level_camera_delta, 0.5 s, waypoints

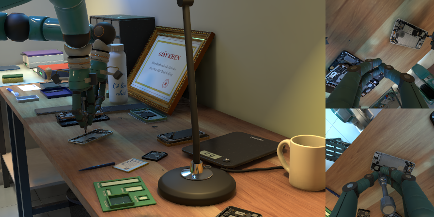R -224 329 1178, 1 100 0, 22 0 98, 3, tips 0 -9 145, 12 9 146, -12 13 146. L -231 335 1342, -20 95 -23, -33 -29 -90, 0, tips 0 6 145, 12 -4 146, -12 -3 146. Base. Camera 391, -1 25 97, 100 2 0

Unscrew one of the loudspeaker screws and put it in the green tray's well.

R499499500501511500497t500514493i500496498m500482492 L500500500t500498499i500502499m500502500 B500500500
